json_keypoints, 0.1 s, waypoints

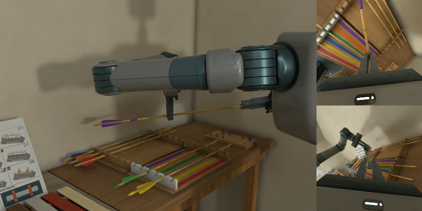R 540 -96 250, 24 97 -10, 63 -24 -74, 20. L 623 228 209, 28 -17 -94, 93 -21 31, 7. Base. Camera -620 803 581, 90 -38 -23, -39 -92 0
{"right": {"points": [510.8, -211.6, 261.9, 527.2, -91.1, 264.2, 552.3, -100.5, 234.9]}, "left": {"points": [588.6, 248.3, 322.7, 635.3, 225.4, 213.7, 609.9, 231.1, 205.0]}, "base": [0.0, 0.0, 0.000]}

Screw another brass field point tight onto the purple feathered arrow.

{"right": {"points": [511.8, -211.9, 261.3, 521.2, -90.9, 253.5, 558.9, -100.8, 246.5]}, "left": {"points": [609.4, 243.0, 328.3, 632.6, 225.7, 211.3, 612.9, 230.4, 208.5]}, "base": [-0.2, 0.1, 0.000]}
